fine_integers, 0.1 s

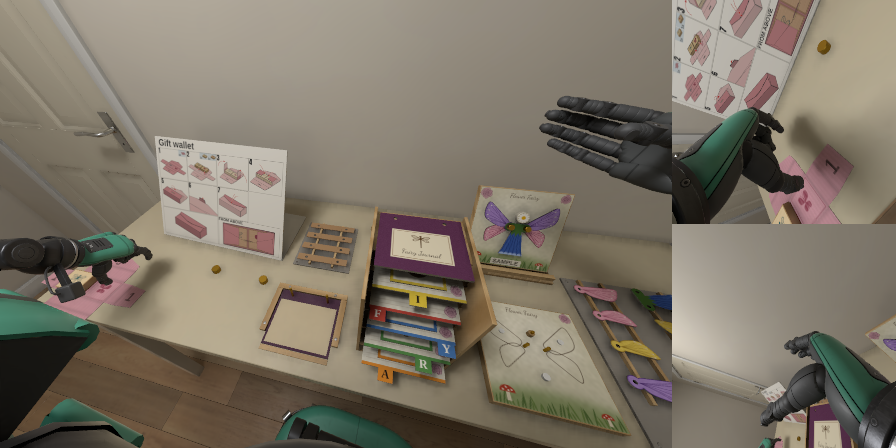R 465 -173 420, -3 98 18, 99 5 -11, 96, tips 15 -12 123, 21 106 124, 4 106 125, -13 107 122, -28 104 102. L 283 635 61, 2 39 -92, -97 25 8, 51, tips 15 -2 124, 15 -92 125, 6 -43 74, -10 -40 66, -21 -39 59. Base. Head 17 39. Camera 127 25 520, 68 23 -70, 29 -96 -3
46544,-17275,41959,-11066,-10143,-11714,9600,1496,-1203,12307,2111,10563,12425,395,10632,12533,-1254,10667,12163,-2813,10436,10223,28324,63467,6136,-17267,22602,4448,5087,1535,-164,12430,1523,-9190,12547,604,-4311,7429,-991,-3989,6580,-2142,-3904,5946,0,0,0,2972,6741

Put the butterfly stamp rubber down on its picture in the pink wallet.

46559,-17295,41947,-11069,-10142,-11713,9600,1492,-1200,12307,2113,10562,12425,393,10631,12533,-1256,10666,12164,-2814,10435,10224,30203,58067,6720,-15338,23456,4247,5086,1535,-87,12431,1516,-9210,12544,605,-4313,7440,-998,-3993,6501,-2078,-3914,5873,6,-5,5,2972,6741
